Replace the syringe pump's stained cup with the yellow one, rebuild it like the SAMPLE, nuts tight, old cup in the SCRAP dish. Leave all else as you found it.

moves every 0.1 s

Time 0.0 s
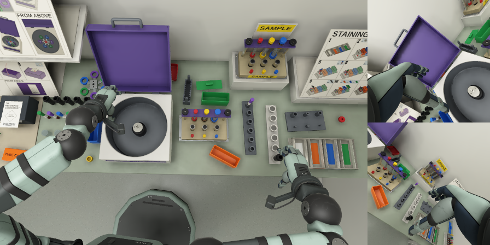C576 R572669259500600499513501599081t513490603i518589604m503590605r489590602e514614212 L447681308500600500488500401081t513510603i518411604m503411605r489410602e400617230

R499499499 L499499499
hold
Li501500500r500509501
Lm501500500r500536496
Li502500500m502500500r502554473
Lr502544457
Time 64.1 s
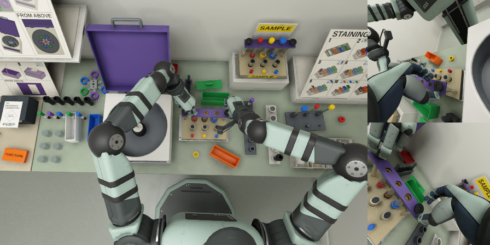C576 R546716315499600500487500599036t513515605i520563606m506563605r492534556e602638259 L503717316500600499423501564036t512485604i520437606m505436606r492466555e455646272

hold
hold
hold
hold
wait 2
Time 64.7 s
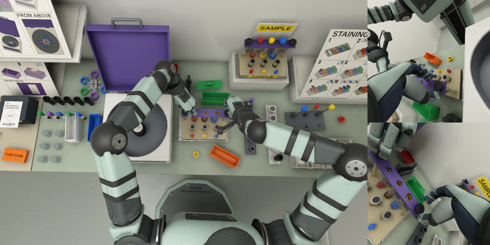C576 R546716315499600500487500599036t513515605i520563606m506563605r492534556e602638259 L503717316500600499424501565036t512485604i520437606m505436606r492466555e456646273

R501499499
hold
hold
hold
R499506499 L500506498500501501500
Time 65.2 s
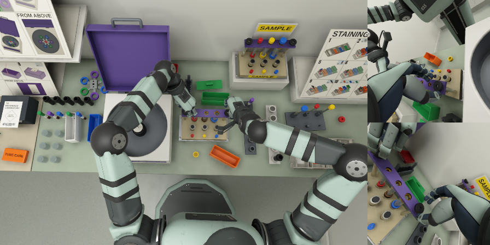C576 R547716315499600500487500599036t513515605i520563606m506563605r492534556e603638259 L503717316500600499424501565036t512485604i520437606m505436606r492466555e456646273

R499511500 L501512498
R500512500499500500500 L501513499501501501500
R500510500 L501510499
L501505498
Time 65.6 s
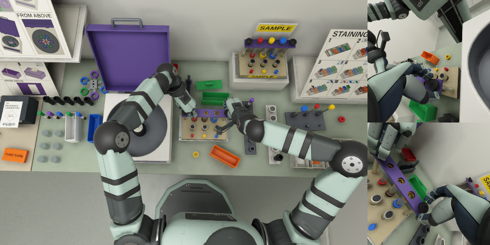C576 R546721315499600499487501599036t513515605i520563606m506563605r492534556e602640261 L503722316499600500425499566036t512485604i520437606m505436606r492466555e457647274

R500501498
hold
L500500499
R500499499500499500500t500502500i500498500m500498500 Lt501498501i500503500m500502500
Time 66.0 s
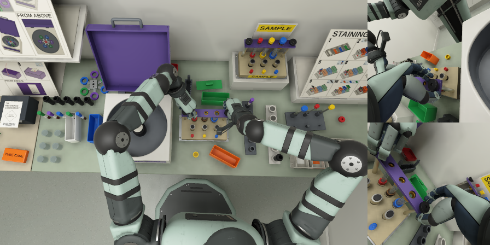C576 R546722315499600499487501599036t513515605i520563606m506563605r492534556e602640261 L504722316499600500425499566036t512485604i520437606m505436606r492466555e457648274

Rt500506500i500494500m500494500 L500500499500499500500t501495501i500506500m500505500
R499499499500498500500 L500500499500498500500t501495500i500506500m500505500
R499499499500498500500t500505500i500494500m500494500 L499499498500498500500t500494500i500506500m500505500
R500499499500498500500t500505500i500494500m500494500 L499499498500498500500t500494500i500506500m500505500
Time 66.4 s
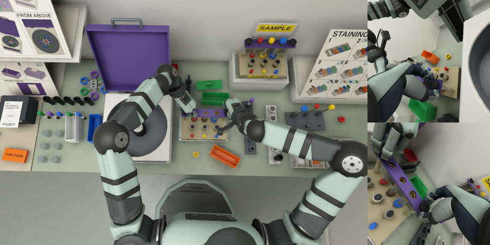C576 R546721315499600499484501599024t513520605i520557606m506558606r492534556e602640261 L504722316499600500424499565026t513480605i520443606m505441605r492466555e456648274

R500500499500497500500t500505500i500494500m500494500 L500499499500497500500t500495500i500507500m500505500
R500500499500497500500t500505499i500497499m499497499 L500500499500497500500t500500499i500502500m500505500
R500500498500497500500t501516495i499493497m499493496r500500498 L500500499500497500500t500497499i499503499m500501499
R500500498500496500500t502526490i498488495m499489494 L500500499500495500500t501486497i498508498m500505498r500500499
